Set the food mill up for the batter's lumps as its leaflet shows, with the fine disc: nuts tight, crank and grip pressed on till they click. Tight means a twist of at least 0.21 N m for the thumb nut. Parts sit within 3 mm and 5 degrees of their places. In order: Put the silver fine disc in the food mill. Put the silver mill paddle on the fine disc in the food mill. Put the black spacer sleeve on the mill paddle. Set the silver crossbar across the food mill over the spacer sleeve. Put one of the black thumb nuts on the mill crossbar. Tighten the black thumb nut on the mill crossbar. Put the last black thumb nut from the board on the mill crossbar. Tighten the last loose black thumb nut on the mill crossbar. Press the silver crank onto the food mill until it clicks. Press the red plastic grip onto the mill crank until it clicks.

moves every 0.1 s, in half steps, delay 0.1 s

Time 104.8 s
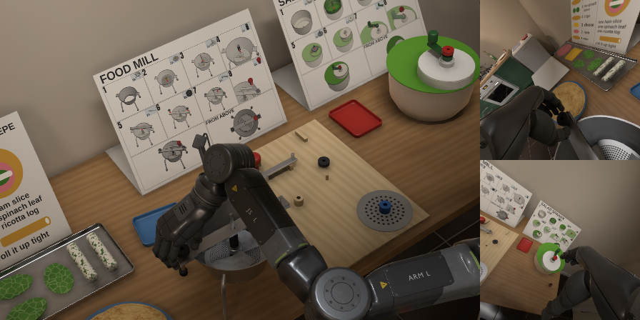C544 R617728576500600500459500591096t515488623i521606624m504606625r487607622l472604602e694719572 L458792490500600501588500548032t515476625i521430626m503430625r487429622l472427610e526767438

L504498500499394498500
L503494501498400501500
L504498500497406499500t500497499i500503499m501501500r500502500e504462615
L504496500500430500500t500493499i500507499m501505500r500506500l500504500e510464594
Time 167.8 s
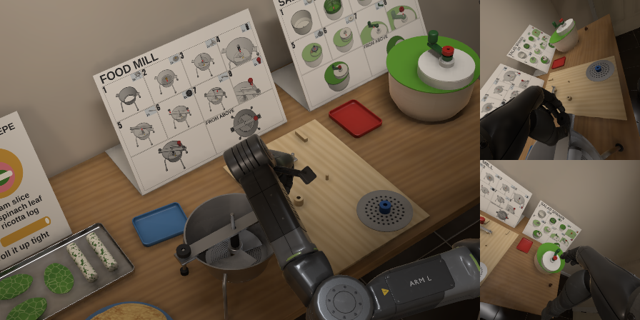C544 R617728576500600500459500591096t515488623i521606624m504606625r487607622l472604602e694719572 L505792521500600500465500406022t514473624i521433625m503437625r488440622l472438609e527769435

L503496498500398500500t501502500i500497500m500497500r500497500l500497500
L502496499501396502500t501503500i500496500m500497500r500496500l500496500
L503496501501398502500t500503500i500498500
L503496501501398502500t500502500i500501500m500497500r500496500l500496500
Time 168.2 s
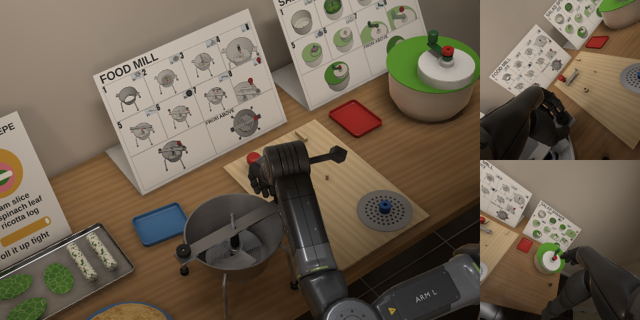C544 R617728576500600500459500591096t515488623i521606624m504606625r487607622l472604602e694719572 L505792521500600499533499406028t515474624i521430625m503432625r488436622l472434609e530775429

L503498501500396500500i500501500r500494500l500494500
L503498501500398500500
L502496503500396500500e482446562
L502496503500396500500e483436573
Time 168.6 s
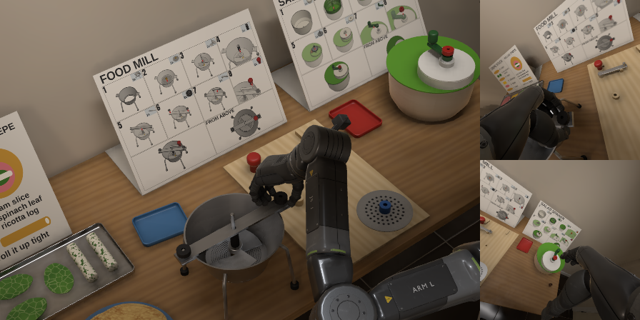C544 R617728576500600500459500591096t515488623i521606624m504606625r487607622l472604602e693719572 L506792521500600500589500455031t515476624i521430625m503430625r488430622l472428609e527769435

L503496501498396501500
L502498499498398501500e493440581
L503498501497410499500e503430571
L502496499497420499500e515416559
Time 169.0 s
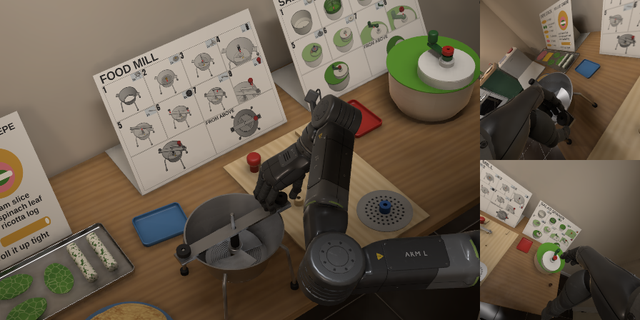C544 R617728576500600500459500591096t515488623i521606624m504606625r487607622l472604602e693719572 L506792521500600501596500529031t515476624i521430625m503429625r488429622l472427609e524756451

L503494498500418500500e522416559
L502496496500406500500e527424568
L502494499500418500500t500495500i500505500m501505500r500505500l501505500e525442560
L500496500500448500500
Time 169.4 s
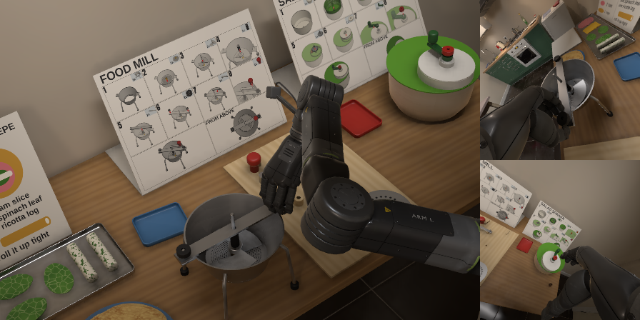C544 R617728576500600500459500591096t515488623i521606624m504606625r487607622l472604602e693719572 L506792521500600500559500581031t515476624i521430625m503429625r488429622l472427609e528739464

L502498499500472500500i500505500m500505500r500505500l500505500e507488519
L502498496500488500500t500501500m500505500r500505500l500505500
L503496498500496500500i500499500m500505500r500505500l500505500
Li500499500m500505500r500505500l500505500
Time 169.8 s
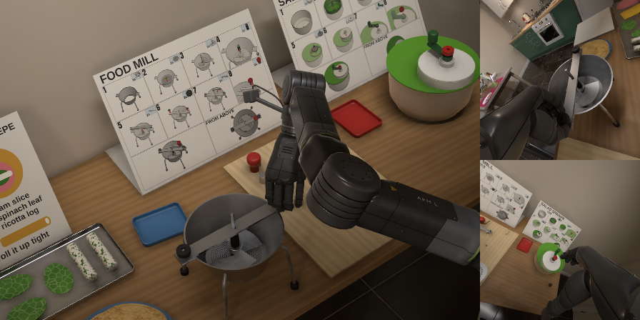C544 R617728576500600500459500591096t515488623i521606624m504606625r487607622l472604602e693719572 L505792521500600500535500594024t514474624i521434626m504436625r488435622l472433609e530735470

Lt501499500i500501500m500501500r500505500l500505500
Lt501494499i500504499m500501499l500503500
Lt501493499i500505499
L502498499500524500500m500502499
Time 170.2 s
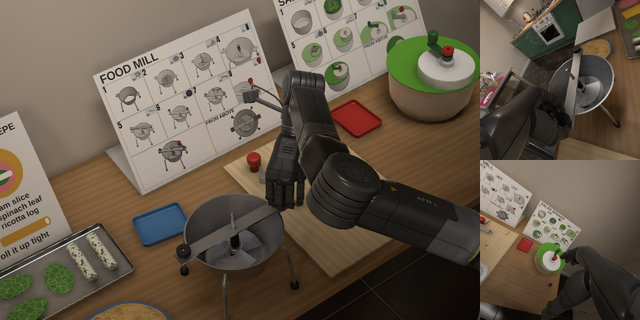C544 R617728576500600500459500591096t515488623i521606624m504606625r487607622l472604602e693719572 L505792521500600500535500594023t515474624i521435625m504437626r488441622l472439609e530735470

L502498499500566500500t500493499e483532456
L502498499500594500500t500492498i499505499m500503499e476554433
L502500499500604500500t500492498e475572424
L503498501501606502500t500490497i500506498e480584421
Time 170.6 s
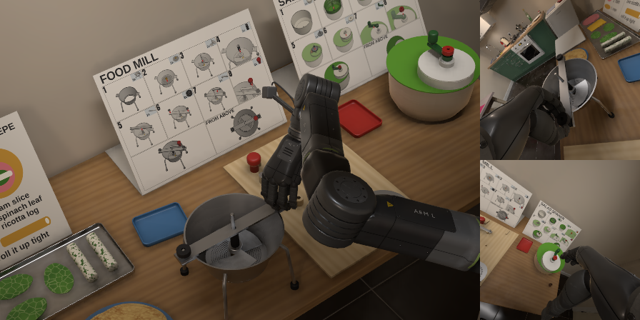C544 R617728576500600500459500591096t515488623i521606624m504606625r487607622l472604602e693719572 L505792521501600500570500572021t515473624i521435625m504437626r488442622l472440609e528741462

L503498501501606502500t500489497i500507498m500504498
L504498500500604500500e498586419
L504498500500604500500
L503498498500606500500i500508498
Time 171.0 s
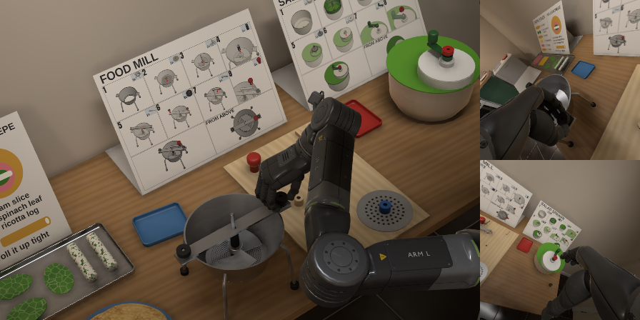C544 R617728576500600500459500591096t515488623i521606624m504606625r487607622l472604602e693719572 L505792521500600500600500502021t514472624i521435625m503437625r488442622l472440609e525758445

L504498500500606500500
L504498500500606500500
L504498500500604500500
L504498500502606499500
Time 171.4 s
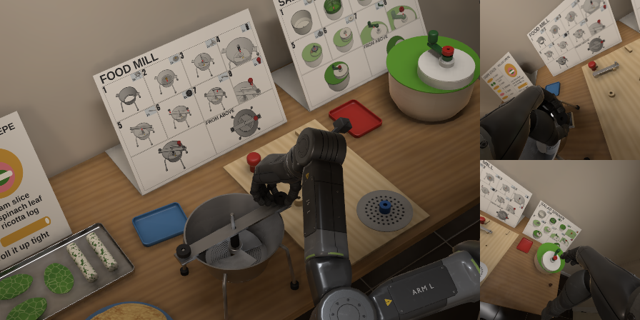C544 R617728576500600500459500591096t515488623i521606624m504606625r487607622l472604602e693719572 L505792521500600499572499431020t514472624i521435625m503438625r488442622l472440609e528773432

L504498500502604499500
L504498500500606500500
L504498500500608500500
L504498500500582500500t501495499i500504499m501502499
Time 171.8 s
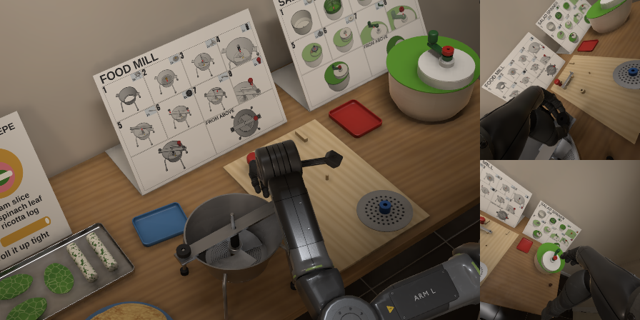C544 R617728576500600500459500591096t515488623i521606624m504606625r487607622l472604602e694719572 L505792521500600500502500400020t514472624i521435625m503438625r488442622l472440609e529773431

L504496500500542500500t501500500i500499500m500500501
L505496497500492500500t500501500m500499500r500499500l500499500
L505498497500440500500t500501500i500498500m500498500r500498500l500498500
L503498498501408502500t500501500i500497500m500497500r500497500l500497500
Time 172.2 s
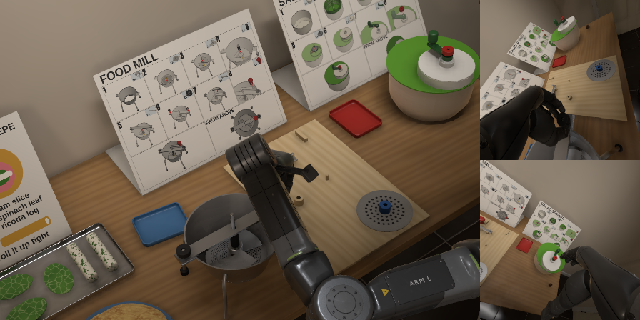C544 R617728576500600500459500591096t515488623i521606624m504606625r487607622l472604602e694719572 L505792522500600500469500405023t514474624i521434625m503437626r488442622l472439609e527769435

L502498499501398502500t500502500i500497500m500497500r500496500l500496500
L502496499500396500500i500497500m500497500r500496500l500496500e507516489
L502496499500396500500t500502500
L501496502501398502500t501501500m500497500r500496500l500496500
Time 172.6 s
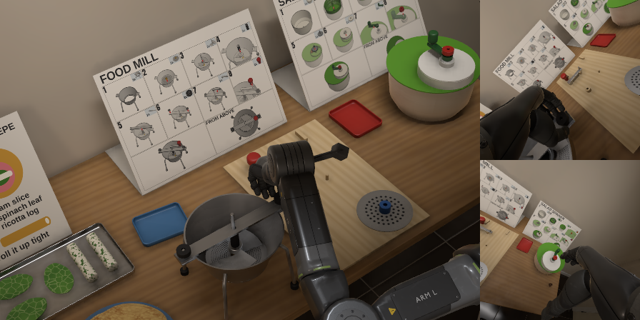C544 R617728576500600500459500591096t515488623i521606624m504606625r487607622l472604602e693719572 L506792521500600499540499408028t513475624i521431625m503433625r488437622l472435609e529775430

L501496502501398502500r500492500l500493500
L503496501500396500500r500493500e483450550
L503498501500398500500
L503498501498398501500e486434574
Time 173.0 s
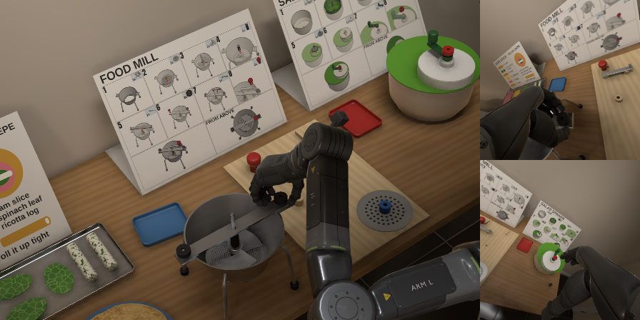C544 R617728576500600500459500591096t515488623i521606624m504606625r487607622l472604602e693719572 L505792521500600501592500461031t514476624i522430625m503430625r488430622l472428609e527768436

L502500499497396499500
L502494499498402501500e497432576
L504498500497414499500e506426569
L503494498497420499500e516418561
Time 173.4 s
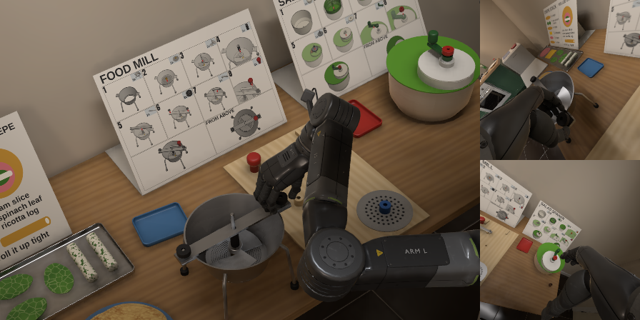C544 R617728576500600500459500591096t515488623i521606624m504606625r487607622l472604602e693719572 L505793522500600501594500534031t514476624i522430625m503430625r488429622l472427609e524755452

L502494496500414500500e523420561
L501496497500408500500t501499500i499502500m501502500r500502500l500502500e527428568
L502496499500426500500t501495500i499505500m501506500r500506500l500505500e521452555
L503496501500456500500i500505500l500505500
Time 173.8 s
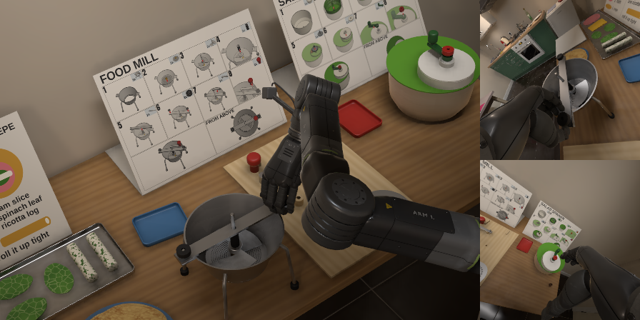C544 R617728576500600500459500591096t515488623i521606624m504606625r487607622l472604602e693719572 L505792521500600500554500584031t515476624i521430625m504430625r488429622l472428609e529738465

L503498498500480500500i500505500m500506500r500506500l500505500
L503498498500492500500t500502500i500501500m500506500r500506500l500505500e504494507
Lm500506500r500506500l500505500
Lt500495499i500503499m500500499r500505500l500505500
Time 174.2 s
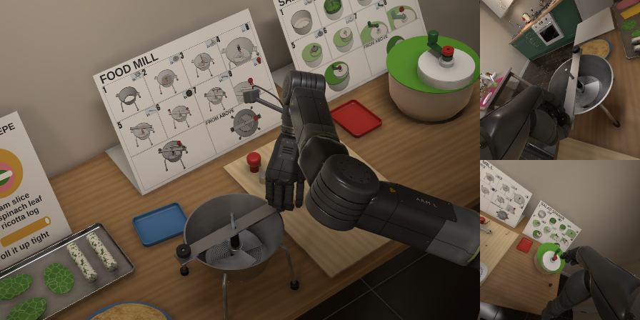C544 R617728576500600500459500591096t515488623i521606624m504606625r487607622l472604602e693719572 L505792521500600500535500594023t515474624i521435626m504437626r488437622l472434609e530735470

Lt501490498i500506498m500501498
Lt501491499i500505499
L502496499500502500500i500505499m500503499
L502498499500534500500i500506499e491514477
